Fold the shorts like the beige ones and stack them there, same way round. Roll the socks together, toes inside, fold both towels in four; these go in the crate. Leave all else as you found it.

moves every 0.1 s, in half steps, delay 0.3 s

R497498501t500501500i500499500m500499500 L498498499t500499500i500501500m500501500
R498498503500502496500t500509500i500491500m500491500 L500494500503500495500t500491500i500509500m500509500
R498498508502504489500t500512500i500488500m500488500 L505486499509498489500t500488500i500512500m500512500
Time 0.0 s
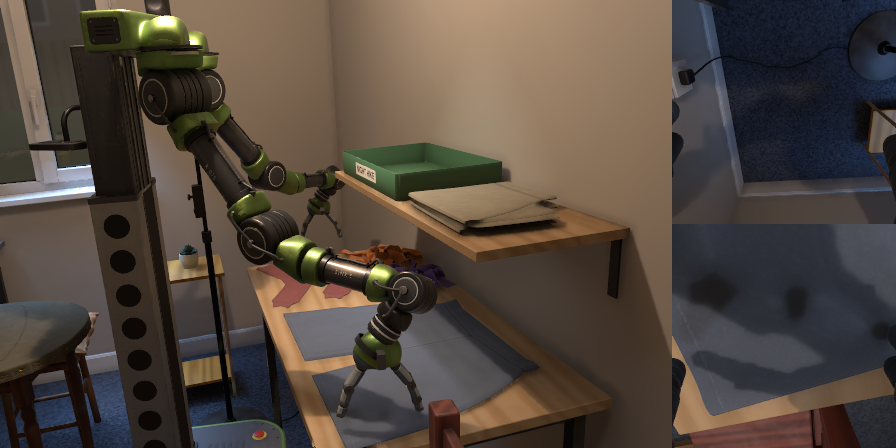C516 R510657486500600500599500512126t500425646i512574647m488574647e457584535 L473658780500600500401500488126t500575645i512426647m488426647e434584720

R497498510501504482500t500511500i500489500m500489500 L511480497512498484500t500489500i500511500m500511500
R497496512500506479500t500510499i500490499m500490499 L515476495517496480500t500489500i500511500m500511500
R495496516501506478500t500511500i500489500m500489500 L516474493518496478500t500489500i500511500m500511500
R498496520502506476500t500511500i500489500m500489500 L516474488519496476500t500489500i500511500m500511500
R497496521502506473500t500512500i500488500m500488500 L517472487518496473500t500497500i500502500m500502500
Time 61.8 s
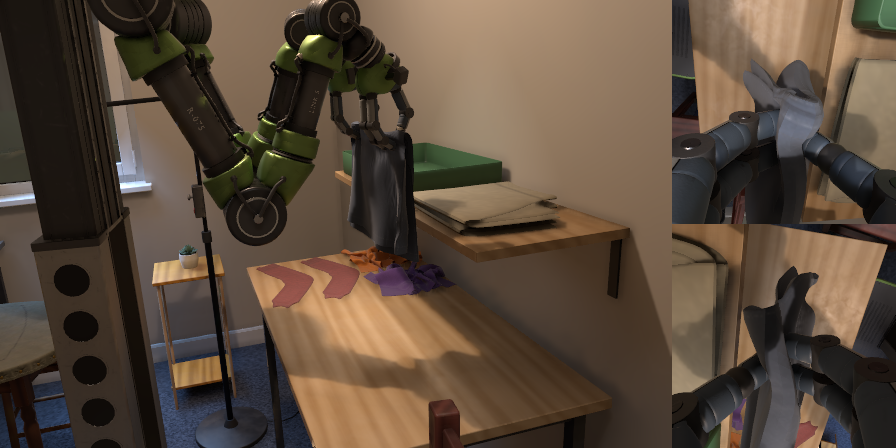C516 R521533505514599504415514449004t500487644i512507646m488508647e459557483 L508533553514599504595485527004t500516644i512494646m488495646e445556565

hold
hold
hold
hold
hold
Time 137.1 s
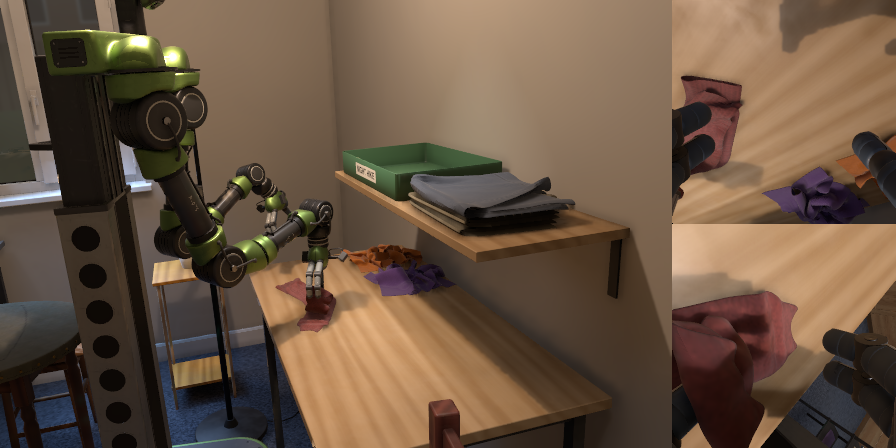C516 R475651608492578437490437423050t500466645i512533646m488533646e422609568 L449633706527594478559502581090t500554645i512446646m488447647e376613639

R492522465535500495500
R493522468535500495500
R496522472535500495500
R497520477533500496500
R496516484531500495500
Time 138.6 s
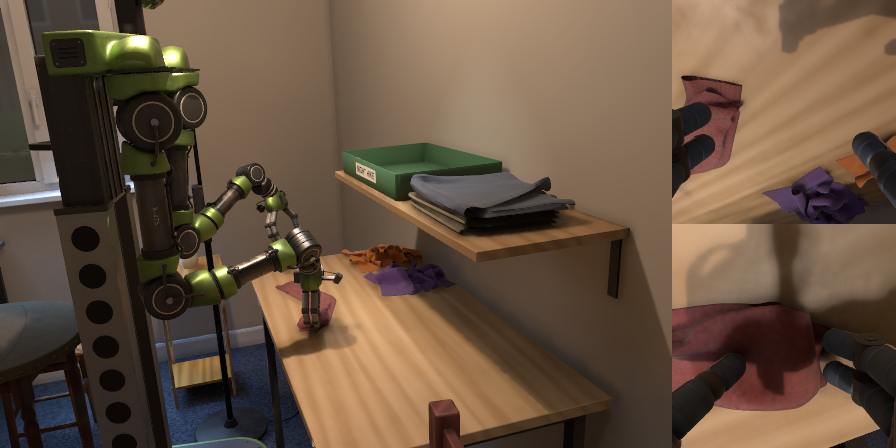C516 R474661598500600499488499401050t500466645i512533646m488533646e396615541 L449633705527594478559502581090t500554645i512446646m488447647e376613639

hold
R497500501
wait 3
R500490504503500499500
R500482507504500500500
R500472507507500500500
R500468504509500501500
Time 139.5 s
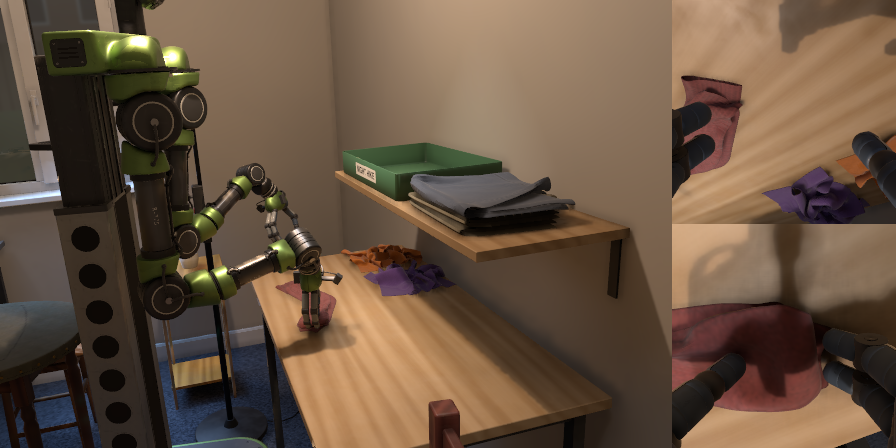C516 R474662598500600500488500401050t500466645i512533646m488533646e395615541 L449633705527594478558502581090t500554645i512446646m488447647e376613639

R499464502507502500500
R497462501
R498462496
R497464494500502500500
R498466492
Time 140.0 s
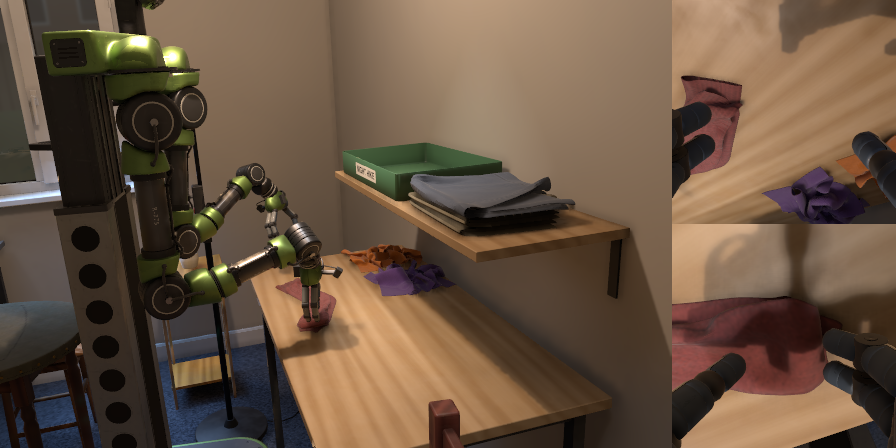C516 R474656599500600504487505401050t500466645i512533646m488533646e395615541 L449633705527594478558502581090t500554645i512446646m488447647e376613639

R496472491500502500500
R497480494
R498490496
hold
hold
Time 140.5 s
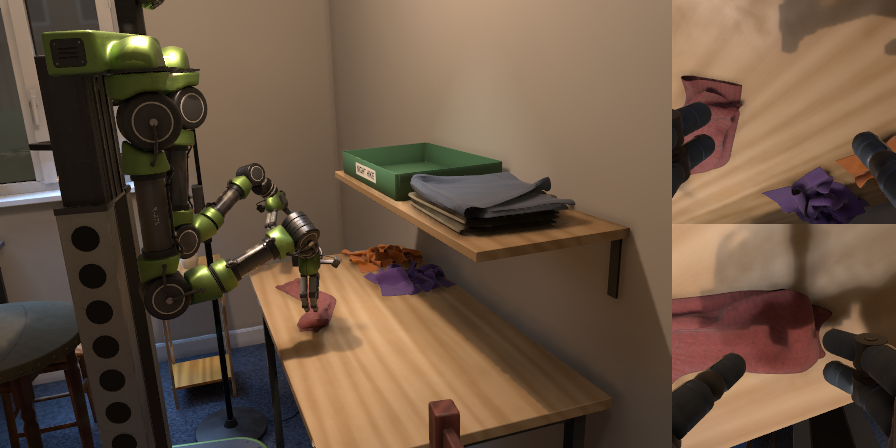C516 R474649598501600505486505401050t500466645i512533646m488533646e396615541 L449633705527594478558502581090t500554645i512446646m488447647e376613639

hold
R495508497498502499500t500504500i500495500m500495500
R492516493497502501500
R489524491496502500500t500504500i500495500
R487528490495504501500t500504500i500495500m500495500
R488532493495504501500t500504500i500496500m500496500
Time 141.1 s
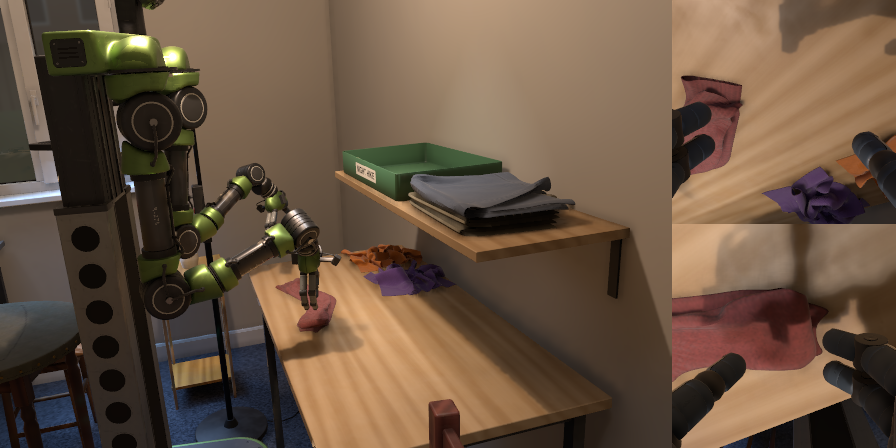C516 R474648598501600505486505401049t500467645i512532647m488532646e396615541 L449633705527594478558502581090t500554645i512446646m488447647e376613639

R491536495495504501500t500501500i500499500m500499500
R495538497t500505499i500496499m500496499
R497538498t500501500i500499500m500499500
R498536499t500506499i500495499m500495499
R498534499t500499501i500501501m500501501
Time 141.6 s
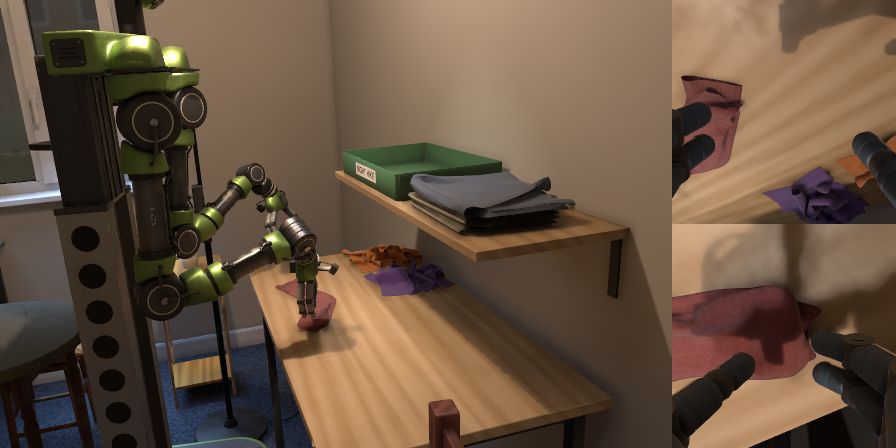C516 R472654596500600501483501401036t500473645i512526646m488526646e393615540 L449633705527594478558502581090t500554645i512446646m488447647e376613639

R498532499t500503500i500497500m500498500
R498528499t500498501i500502501m500501501
R498518499i500501500m500501500
hold
Rt500497501
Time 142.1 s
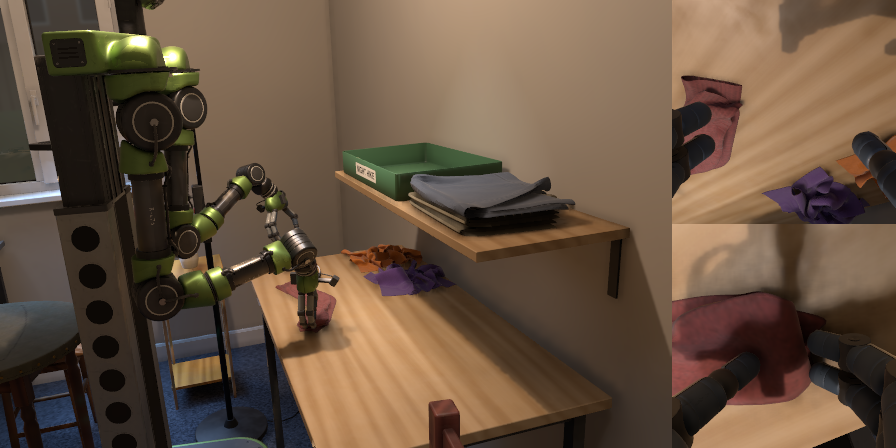C516 R472662596500600500483500402031t500476645i512523646m488524646e392614540 L449633705527594478558502581090t500554645i512446646m488447647e376613639

hold
Rt500496501
hold
Rt500503501i500495500m500495500
R499506502
R500506504
Rt500504500i500495500m500495500 L498498499
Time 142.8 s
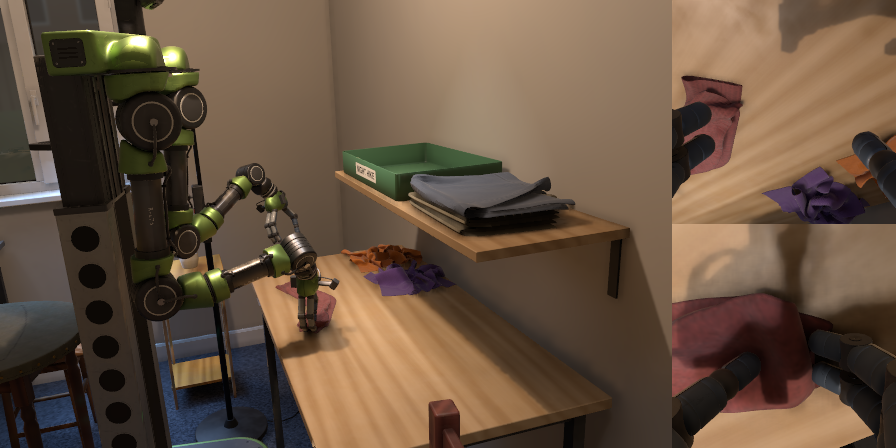C516 R472664596500600501483501402031t500476645i512524646m488525646e392614539 L448633705527594478559502581090t500554645i512446646m488447647e376613639

R499506502t500504500i500495500m500495500
R499506502t500504500i500495500m500495500
R498506503i500495500m500495500
R498506503t500503501i500495500m500495500
R499506502t500503501i500495500m500495500
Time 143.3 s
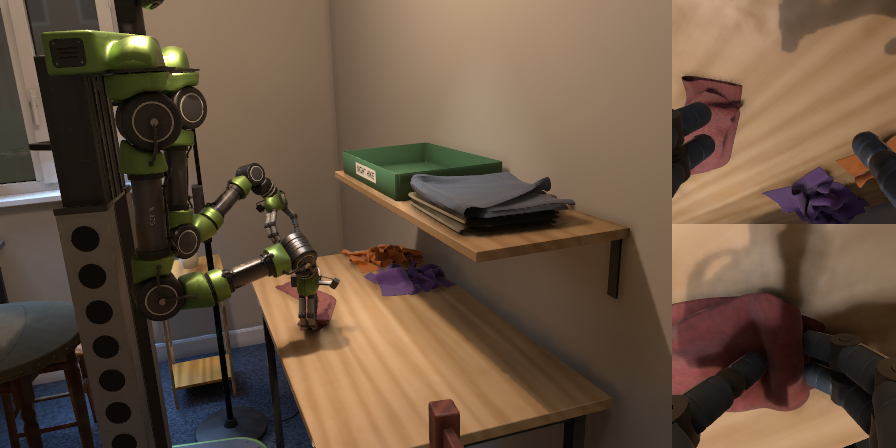C516 R472664597500600501483501402020t500481645i512518647m488518647e392615540 L448633706527594478558502581090t500554645i512446646m488447647e376613639

R499506502t500503501i500495500m500495500
R499506502t500504501i500495500m500495500
R499506502t500504501i500495500m500494500
R499506502t500499501i500495500m500494500
R498508499t500498500i500494500m500494500
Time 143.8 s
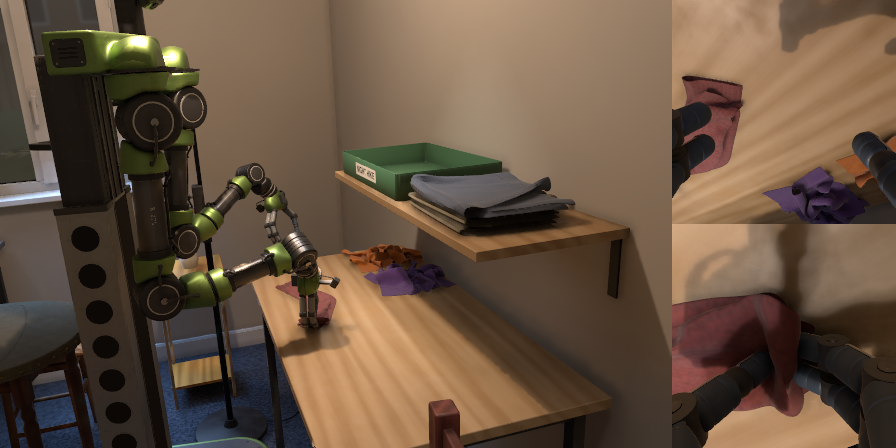C516 R472664598500600501483501401009t500486645i512511647m488512647e393615540 L448633705527594478558502581090t500554645i512446646m488447647e376613639

Ri500494500m500493499
Rt500500501i500496499m500495499
Rt500505498i500496497m500495497
Rt500511497i500493496m500492496
Rt500514494i500490494m500489494
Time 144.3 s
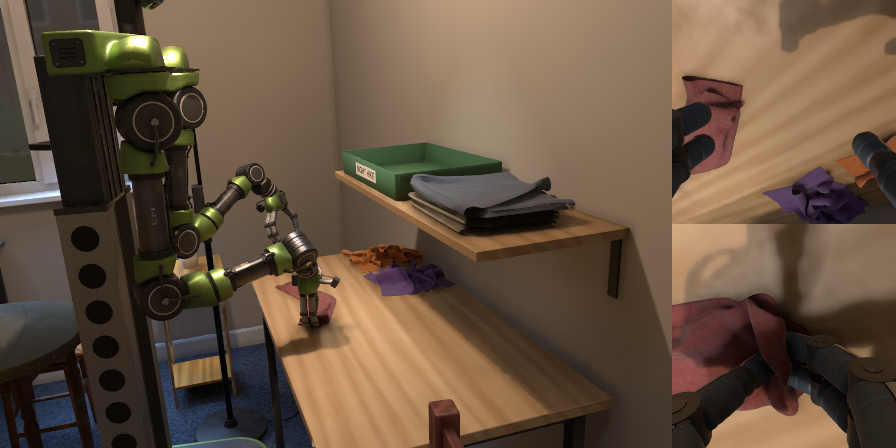C516 R472664599500600501483501402001t500487645i512504648m488505648e394615540 L448633705527594478559502581090t500554645i512446646m488447647e376613639

Ri500490495
hold
hold
hold
hold
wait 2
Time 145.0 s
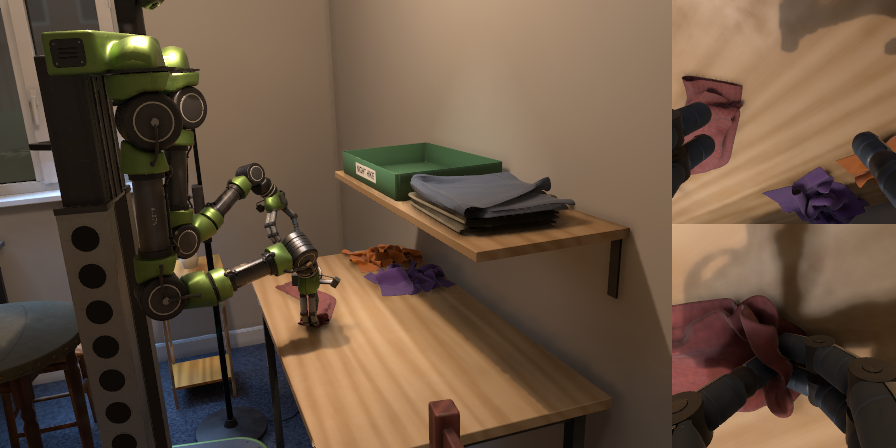C516 R472664599500600501483501402000t500490644i512504646m488504646e394615540 L448633705527594478558502581090t500554645i512446646m488447647e376613639

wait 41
R498498499493500500500
R499488502487500502500
R499480506482500503500
R501472510479500504500
R502468517477500503500
R503468523476500505500
R503470527475498504500
R504474533474498505500
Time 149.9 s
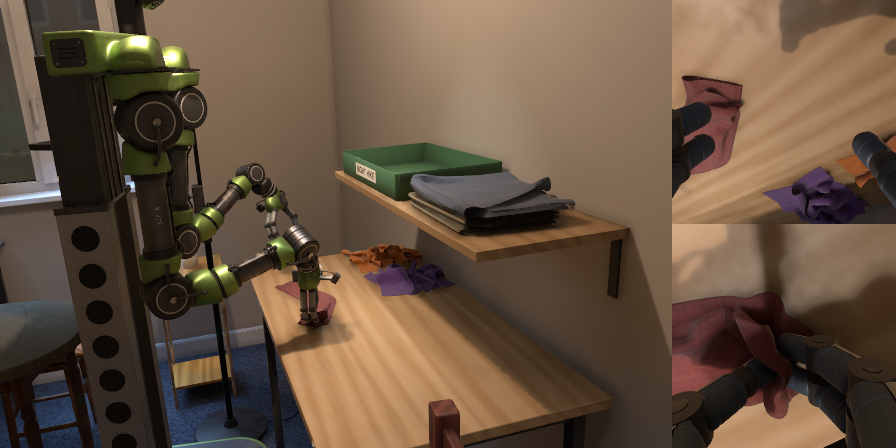C516 R472661600499600492483492402000t500490644i512504646m488504646e397615542 L448633705527594478558502581090t500554645i512446646m488447647e376613639

R506478538474498505500
R505484542474500505500
R507490543475500504500
R506496545473500503500
R504502544473498503500
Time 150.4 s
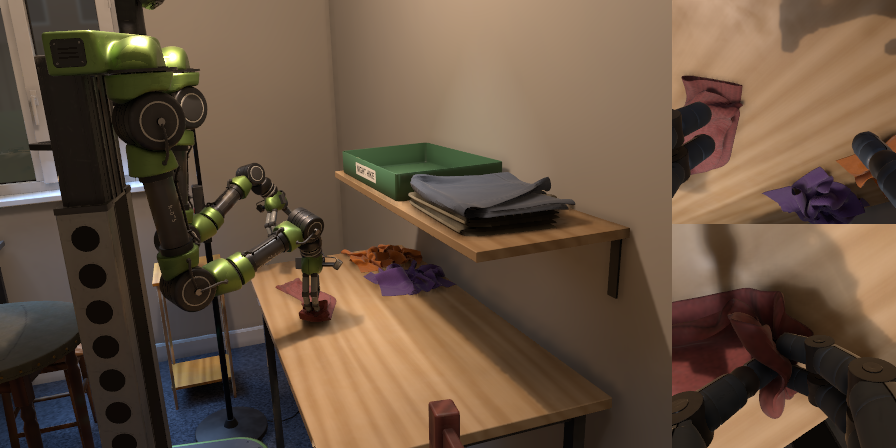C516 R473655605496596473484473405000t500490644i512504646m488504646e408614550 L448633705527594478558502581090t500554645i512446646m488447647e376613639

R503506543472498504500
R503512539474498505500
R505516535474500505500
R504522528475500504500
R501524522475498504500
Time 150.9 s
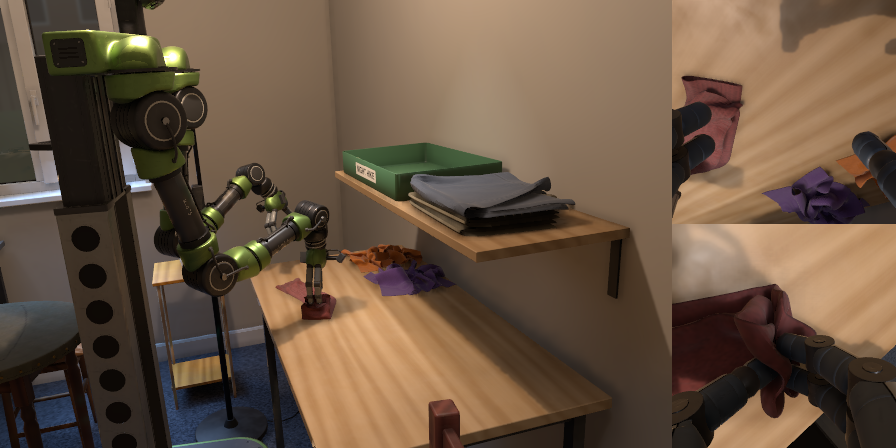C516 R475655615493588454486453413000t500490644i512504646m488504646e418611563 L448633706527594478558502581090t500554645i512446646m488447647e376613639

R501526514476498502500
R499524509480498502500
R500516504487500502500
hold
hold
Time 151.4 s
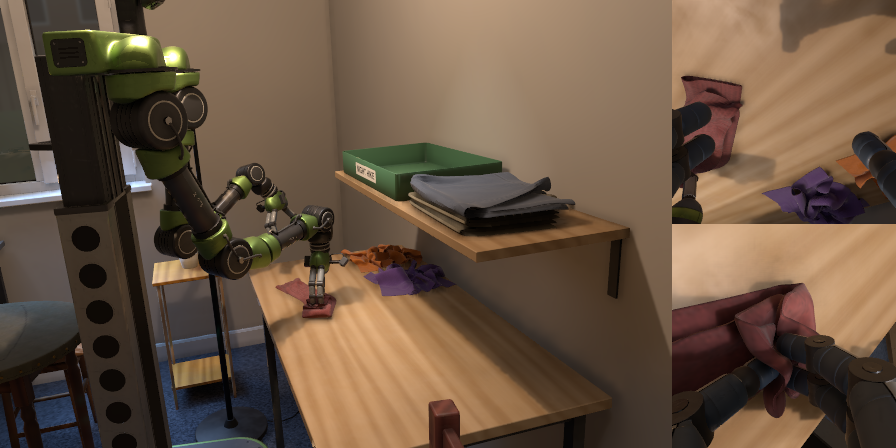C516 R475659620491577437489436424000t500490644i512504646m488504646e425606575 L448633706527594478558502581090t500554645i512446646m488447647e376613639

hold
hold
R499498502503500499500t500509496i500493496m500492496
R500496504508500498500t500500499i500503499m500503499
R500494507511500497500t500489501i500515500m500514500
R500494507513500498500t500486501i500518500m500518500
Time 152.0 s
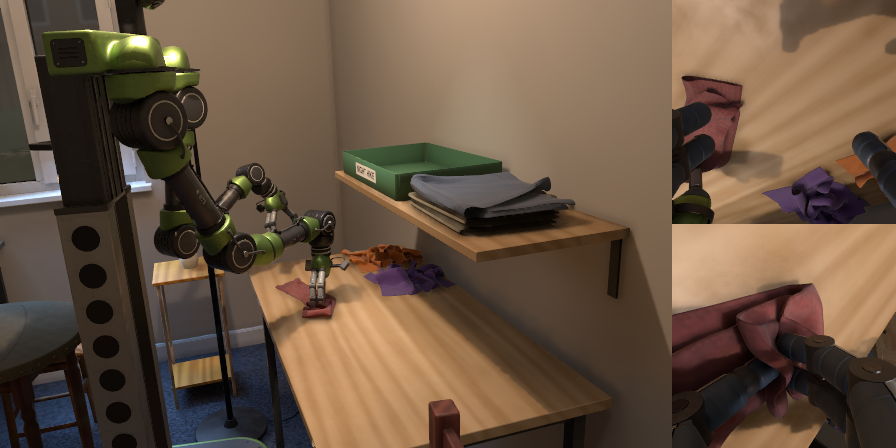C516 R476661621490573433489432427000t500490644i512504646m488504646e426604578 L448633706527594478558502581090t500554645i512446646m488447647e376613639

R500492507513500498500t500486502i500516501m500517501
R500494507514500499500t500493501m500509500
R500494507515500497500i500503500m500503500
R500494507518500497500t500498500
R500494507521500496500
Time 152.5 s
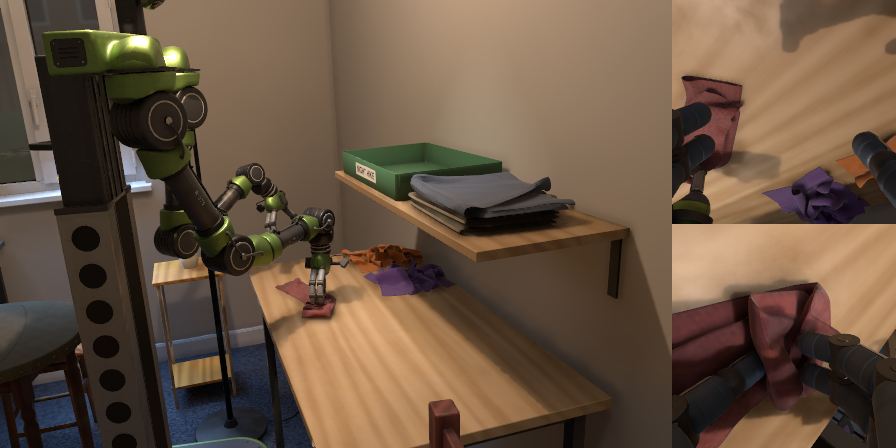C516 R476661623491578438489437423024t500479645i512520646m488520646e426605576 L448633706527594478558502581090t500554645i512446646m488447647e376613639

R500494507521500496500
R499494506520500498500t500500501
R499494506518500497500t500501500
R498496503513500498500
R500498500
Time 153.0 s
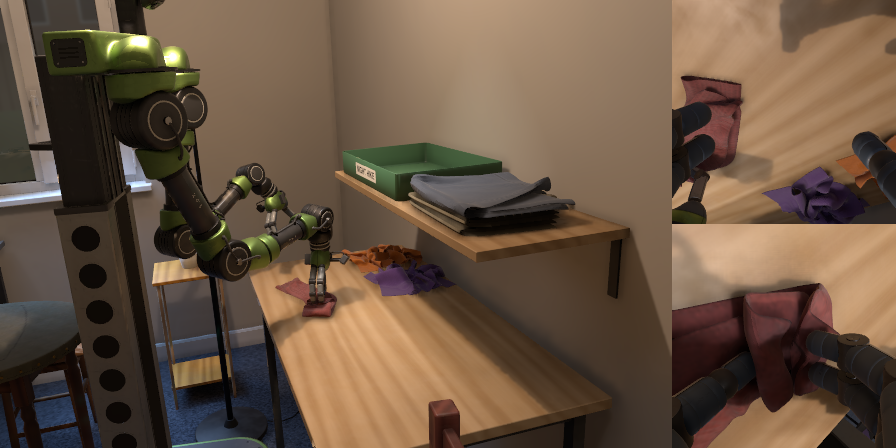C516 R476660625493586449487449415031t500475645i512523646m488523646e423607572 L448633706527594478559502581090t500554645i512446646m488447647e376613639

hold
hold
R498498499
hold
R499494502505500499500
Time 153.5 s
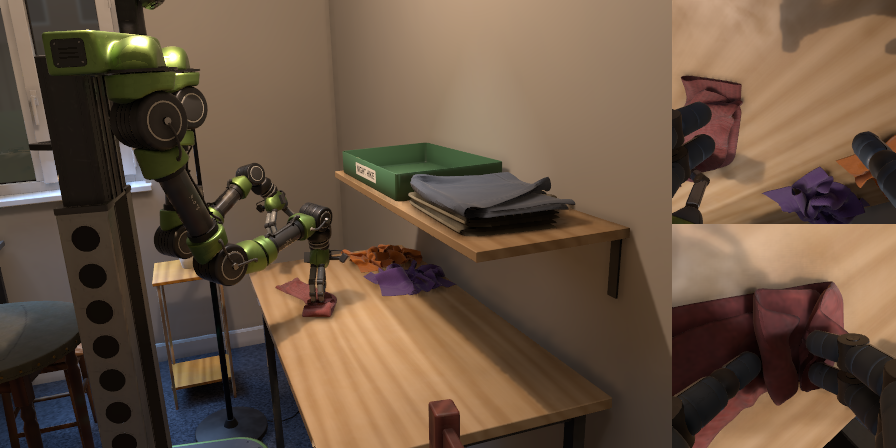C516 R477659626494590457487456411030t500476645i512523646m488523646e422609569 L448633706527594478558502581090t500554645i512446646m488447647e376613639

R499486506513500498500
R499476509520500498500
R500470507525500496500
R500468504528500496500
R499466497525500496500
R497466489523500497500
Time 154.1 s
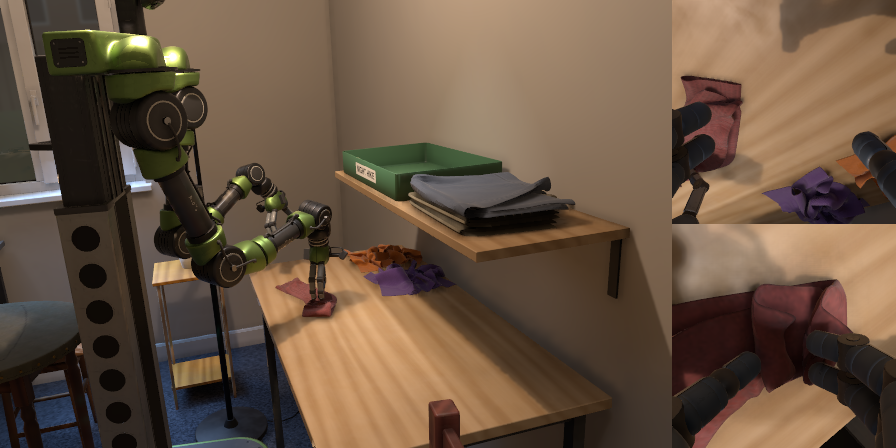C516 R477657628495593464486463408030t500476645i512523646m488523646e421609568 L448633706527594478559502581090t500554645i512446646m488447647e376613639

R496466479518500497500
R494468471518500497500
R493470464515500497500
R492476458513500498500
R492480458513500498500
